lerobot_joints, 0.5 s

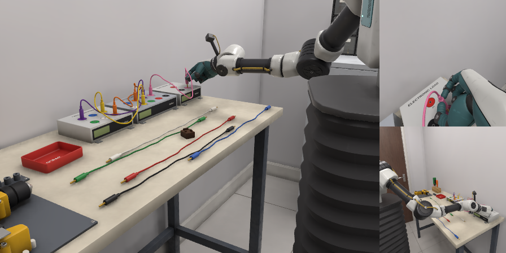R joints 19 42 62 19 -25 89, 569 -633 77, 78 21 -59, 26 -96 1, 2, tips 18 34 107, 19 57 108, 6 46 62, -10 43 56, -22 42 51. Torso joints 362. Base. Camera 231 761 390, 21 -92 -33, -97 -22 -1
{"j1.pos": 18.7, "j2.pos": 41.9, "j3.pos": 61.9, "j4.pos": 19.4, "j5.pos": -25.0, "j6.pos": 88.7, "grip.pos": 2, "thumb_x.pos": 18.1, "thumb_y.pos": 34.4, "thumb_z.pos": 106.7, "index_x.pos": 19.3, "index_y.pos": 56.5, "index_z.pos": 107.9, "middle_x.pos": 6.2, "middle_y.pos": 45.5, "middle_z.pos": 62.0, "ring_x.pos": -10.1, "ring_y.pos": 42.8, "ring_z.pos": 56.0, "little_x.pos": -22.1, "little_y.pos": 42.0, "little_z.pos": 51.0, "t1.pos": 362.0, "forward.pos": 0.0, "left.pos": 0.0, "turn_left.pos": 0.0}

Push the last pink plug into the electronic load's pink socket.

{"j1.pos": 18.2, "j2.pos": 41.8, "j3.pos": 61.4, "j4.pos": 19.3, "j5.pos": -24.2, "j6.pos": 88.8, "grip.pos": 0, "thumb_x.pos": 18.5, "thumb_y.pos": 42.7, "thumb_z.pos": 102.0, "index_x.pos": 20.4, "index_y.pos": 48.6, "index_z.pos": 103.4, "middle_x.pos": 6.2, "middle_y.pos": 45.0, "middle_z.pos": 62.2, "ring_x.pos": -10.2, "ring_y.pos": 42.5, "ring_z.pos": 56.5, "little_x.pos": -21.7, "little_y.pos": 42.0, "little_z.pos": 50.9, "t1.pos": 362.0, "forward.pos": 0.0, "left.pos": 0.1, "turn_left.pos": 0.0}
